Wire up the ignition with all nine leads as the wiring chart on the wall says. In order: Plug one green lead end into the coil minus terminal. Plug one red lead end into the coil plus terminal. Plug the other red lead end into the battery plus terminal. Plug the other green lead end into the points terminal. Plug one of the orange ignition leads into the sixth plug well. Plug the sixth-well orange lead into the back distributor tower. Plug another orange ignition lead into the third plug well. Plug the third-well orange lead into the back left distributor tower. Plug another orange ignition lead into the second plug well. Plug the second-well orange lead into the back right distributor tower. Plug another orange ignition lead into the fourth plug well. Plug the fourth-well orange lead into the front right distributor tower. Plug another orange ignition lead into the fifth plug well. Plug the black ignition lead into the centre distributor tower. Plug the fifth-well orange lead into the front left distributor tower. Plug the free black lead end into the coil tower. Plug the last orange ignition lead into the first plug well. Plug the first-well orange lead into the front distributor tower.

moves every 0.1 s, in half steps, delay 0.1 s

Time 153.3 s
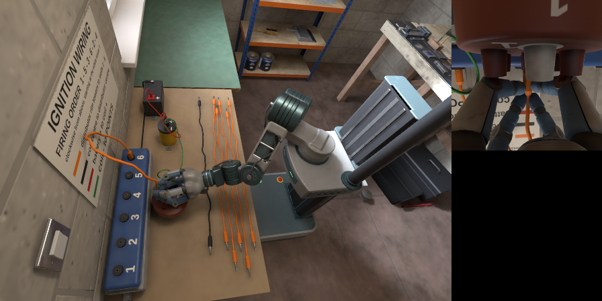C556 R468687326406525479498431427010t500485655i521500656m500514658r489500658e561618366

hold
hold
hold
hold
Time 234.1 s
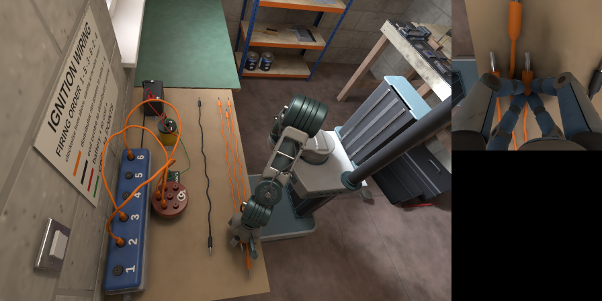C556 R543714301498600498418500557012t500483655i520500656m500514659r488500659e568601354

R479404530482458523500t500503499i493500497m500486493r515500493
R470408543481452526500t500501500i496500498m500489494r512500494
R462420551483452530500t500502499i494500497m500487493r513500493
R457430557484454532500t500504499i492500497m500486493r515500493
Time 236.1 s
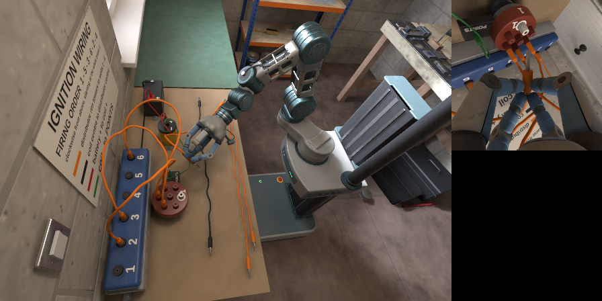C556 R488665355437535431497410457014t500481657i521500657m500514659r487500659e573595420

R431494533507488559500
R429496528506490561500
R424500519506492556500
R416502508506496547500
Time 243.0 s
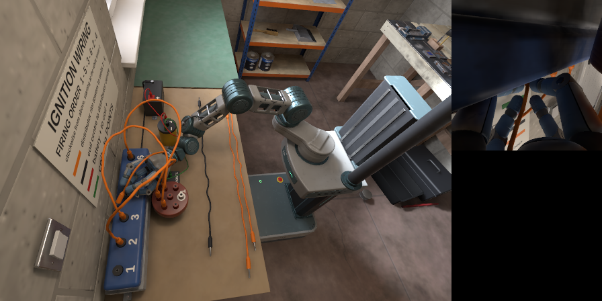C556 R443685327432498426554431452017t500483657i518500658m500519657r481500657e529639400

Rt500505500i495500500m500495500r505500500
Rt500505500i495500500m500495500r505500500
Rt500505500i495500500m500495500r505500500
Rt500505500i495500500m500494499r506500499
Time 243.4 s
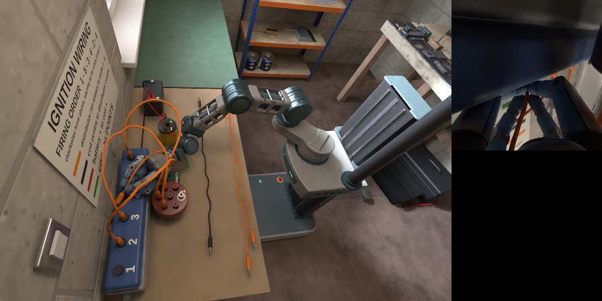C556 R443685327432498426554430453008t500489658i513500658m500515659r484500659e528640400

Rt500505500i494500500m500493499r507500499
Rt500506499i493500499m500492498r508500498
Rt500507499i492500499m500496498r503500498
Rt500508499i491500498
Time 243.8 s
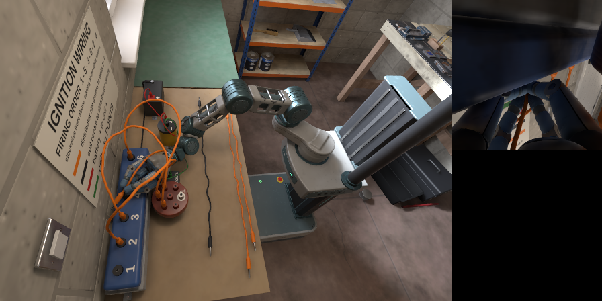C556 R443685327432498426554430453005t500491659i511500660m500514660r485500660e528640399

Rt500505498i493500497m500493497r507500497
Rt500510494i484500492m500483493r517500493
Rt500516490i476500485m500475487r524500488
Rt500520488i472500482m500472483r528500484
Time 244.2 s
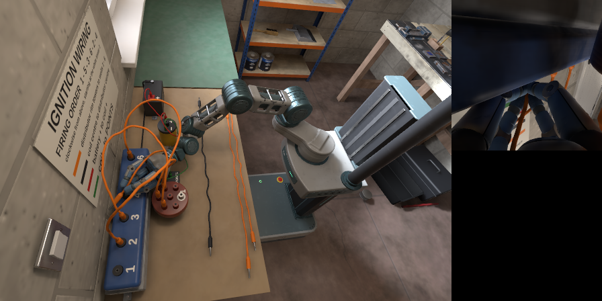C556 R443685327432498426554430453003t500492659i510500660m500513660r485500660e528640399

Rm500472483
Rt500519489
hold
R501500503
R504494511
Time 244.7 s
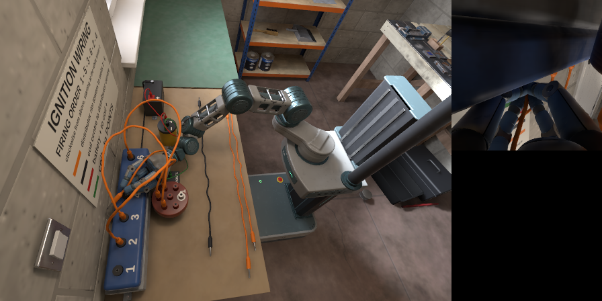C556 R443685327432498426554430453002t500492659i510500660m500513660r486500659e529640400

R508486524
R522482542
R538484556
R560488573501498498500
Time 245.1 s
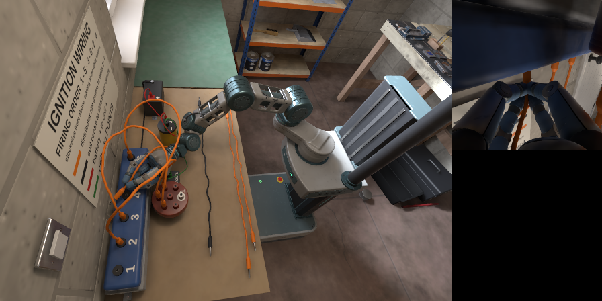C556 R446682333432497426554431453002t500492659i510500660m500513660r486500659e532636406

R577490584500498496500
R593488583498500481500
R599484572496500467500
R598478558494502453500
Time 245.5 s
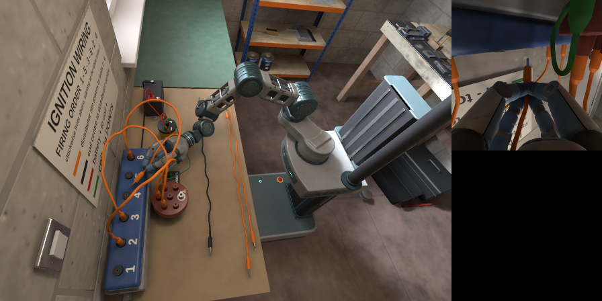C556 R462680349432503427547426453002t500492659i510500660m500513660r486500659e543624418

R593478547494504444500
R588482534494506439500
R582486524495510437500
R575492510496514438500
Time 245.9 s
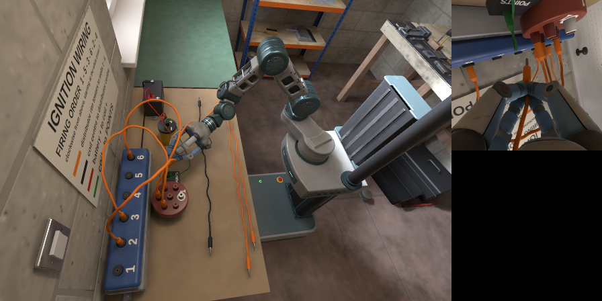C556 R481676358435526429514411456002t500492659i510500660m500513660r486500659e562603421

R568496497498518439500
R562500490497522441500
R558500490499524442500
R559500488501526443500
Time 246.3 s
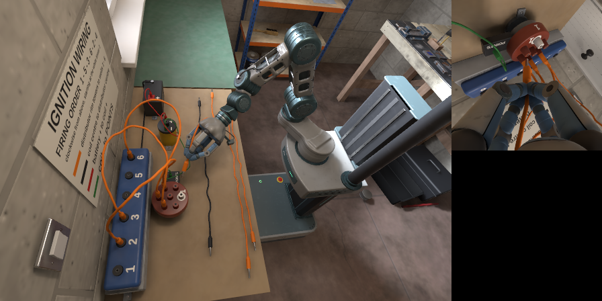C556 R495676358441550436471413459002t500492659i510500660m500513660r486500659e580592417

R559502484502530445500e566486496
R557504474504534446500
R555506464505536449500
R552512447506536450500
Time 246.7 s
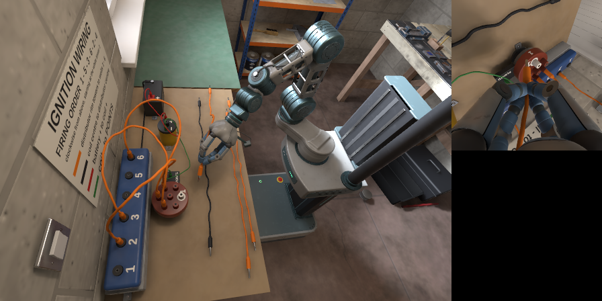C556 R508677355452571448433433470002t500492659i510500660m500513660r486500659e590590416

R549518435507538452500
R547520430508540455500
R546522427510542456500
R545522424513544460500
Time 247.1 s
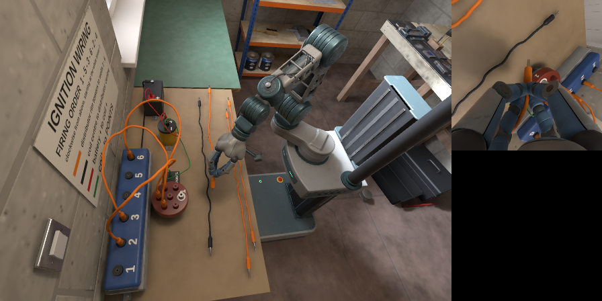C556 R518682342467587463409460489002t500492659i510500660m500513660r486500659e585590407

R544524423515546460500
R539528419516548463500
R533532414518548467500
R525536410519546469500
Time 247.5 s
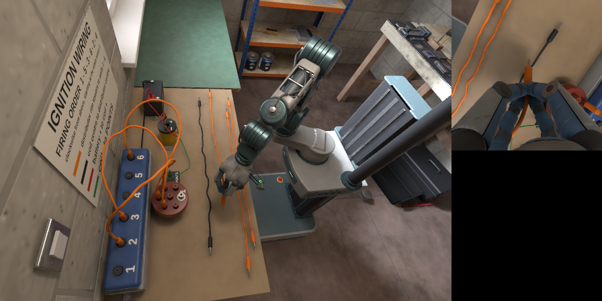C556 R527687326483597482403487519002t500492659i510500660m500513660r486500659e575591386

R520536412519544474500
R515532427517538479500
R511530450513528486500
R498548499508514493500
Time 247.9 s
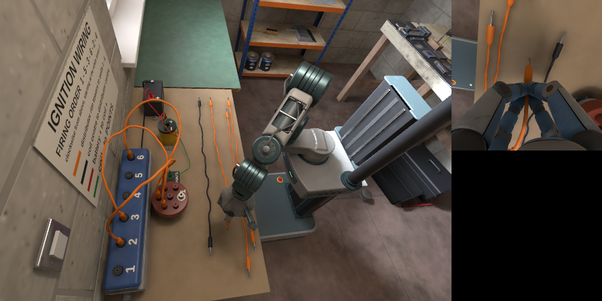C556 R532694310498600498411499545002t500492659i510500660m500513660r486500659e567596364

R487568540
R486568551
R492558536
R496554522
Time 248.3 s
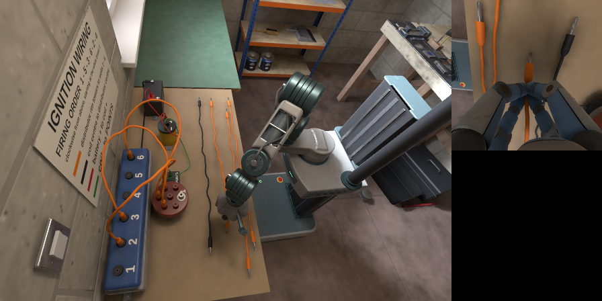C556 R530707316500600500413500549002t500492659i510500660m500513660r486500659e563599363

R493548519
R495530515t500517490i476500485m500475485r525500486
hold
Rt500518489i474500484m500473484r527500484
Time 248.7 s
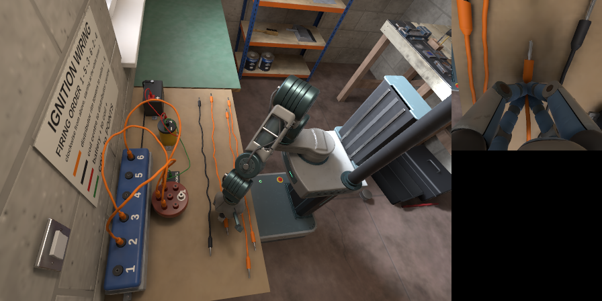C556 R529714319500600499413500549002t500492659i510500660m500513660r486500660e561601362

Rt500519489i473500483m500473483r528500484
hold
hold
hold
R501506503503502499500t500516490i477500485m500476485r524500485
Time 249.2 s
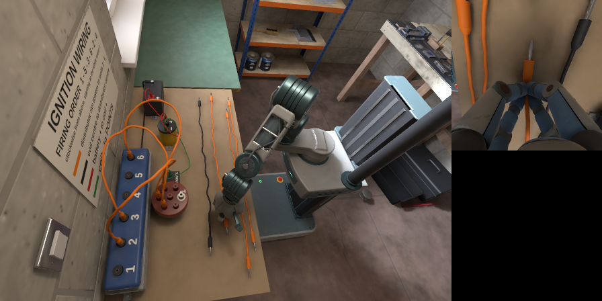C556 R529714319500600499413500549002t500492659i510500660m500513660r486500660e561601363

R501508503t500502495i492500492m500491492r510500492
Rt500485500i510500497m500508497r494500497
Rt500481500i516500499m500514498r488500498
Rt500481501i516500500m500513499r488500499
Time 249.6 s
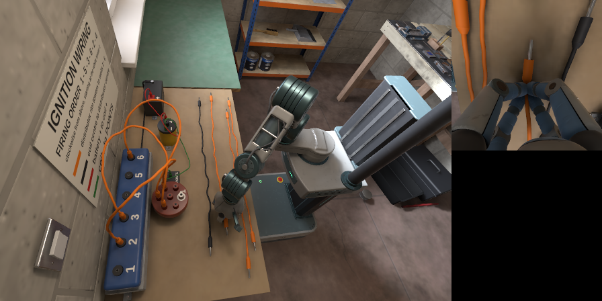C556 R529715320500600500413500550012t500485657i514500657m500517658r482500658e560601362

R501496498t500491499
R501488498t500499499i504500500m500503500r497500500
R501480498
R503478495500504500500t500502500r501500500
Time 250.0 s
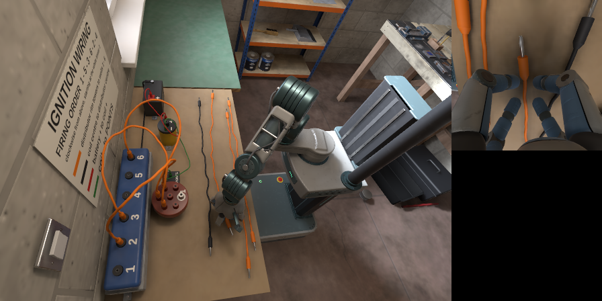C556 R529714319500600500413500549036t500472657i527500657m500527657r473500657e561600363

R503480490500508500500
R503484484500512500500
R506486483500514500500
R504492487500510500500
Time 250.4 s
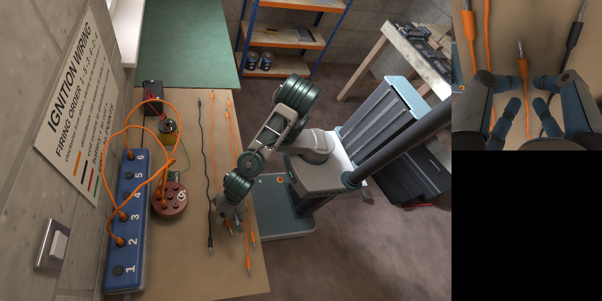C556 R530710317500600500416500555034t500474657i527500657m500527657r474500657e563599362

hold
R500500500
hold
hold
R504512497500488500500
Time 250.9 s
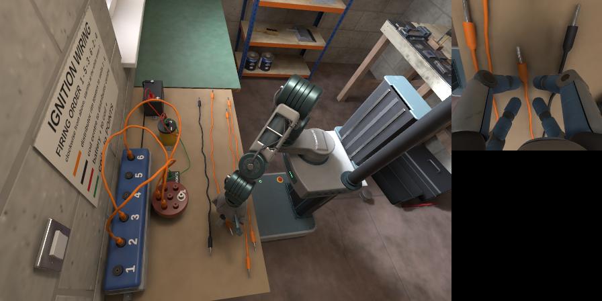C556 R530709316500600500418500557034t500474657i527500657m500527657r474500657e563599362

R510526494500476500500
R510534494500476500500
R507534495498482499500
R504530497498490499500
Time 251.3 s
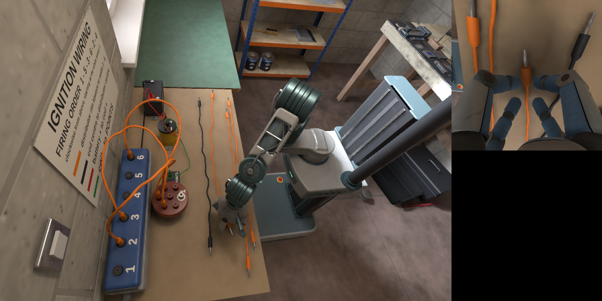C556 R532715315500600500411500546034t500474657i527500657m500527657r474500657e561601359

R500524500
R500514500
hold
hold
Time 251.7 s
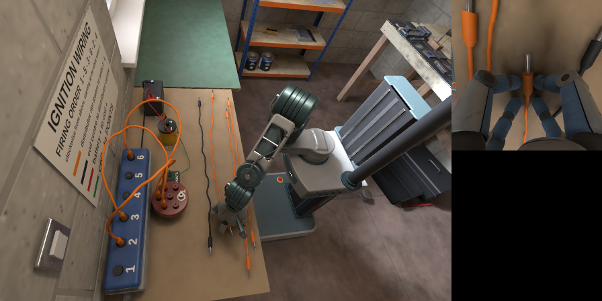C556 R532719315500600500410500543034t500474657i527500657m500527657r474500657e560603357

hold
R500502500
hold
hold
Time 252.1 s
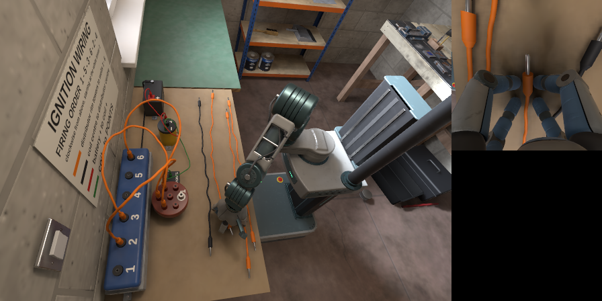C556 R532719315500600500410500543034t500474657i527500657m500527657r474500657e560603357

Rt500505500i495500500m500496500r504500500
hold
Rt500505500m500496500r504500500
Rt500499500i501500500m500496500r504500500
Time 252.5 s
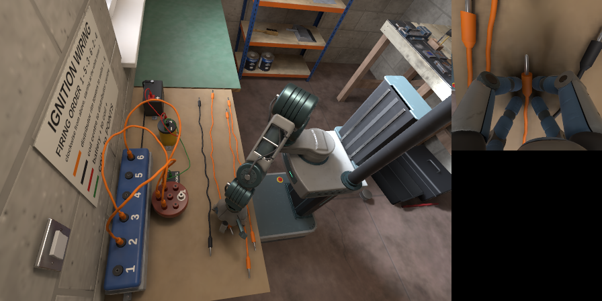C556 R532719314500600499410500543026t500478658i524500658m500523657r477500657e560603357

Rt500499500i501500500m500496500r504500500
Rm500496500r504500500
Rm500496500r504500500
Rm500496500r504500500
